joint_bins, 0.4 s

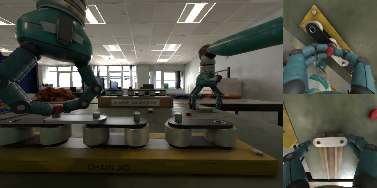R joints 116 62 -81 66 99 -90 -62, 641 -277 28, 1 -1 -100, -3 100 -1, 99, tips 0 -59 145, 12 57 147, -12 58 147. L joints 136 71 -88 135 -66 82 46, 336 139 64, -5 6 -100, 72 -69 -8, 11, tips 0 15 129, 12 -13 130, -12 -13 130. Torso joints 371. Base. Camera 185 2 102, 100 3 -5, 3 -100 0

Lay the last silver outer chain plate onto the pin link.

126 128 128 128 128 130 128 201 128 128 128 128 128 128 128 128 128 129 127 122 129 125 124 128 0 128 128 128 128 128 128 128 128 128 128 128 128 128
